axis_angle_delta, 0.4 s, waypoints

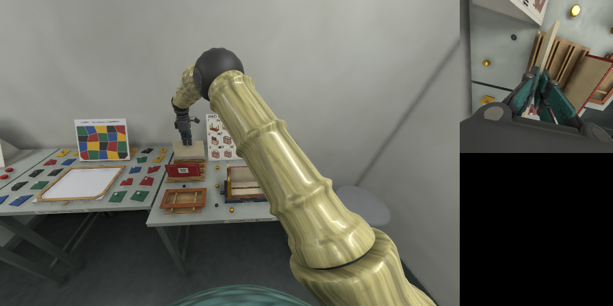R 937 19 162, -3 1 -100, -98 20 3, 4. Base. Camera 135 -22 648, 78 -21 -60, -26 -97 0

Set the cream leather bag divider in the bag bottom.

position: -11.2 -9.4 7.1; rotation: -0.20 -0.98 -0.03 0.8; gripper: 0.0
base: 0.0 0.0 0.0
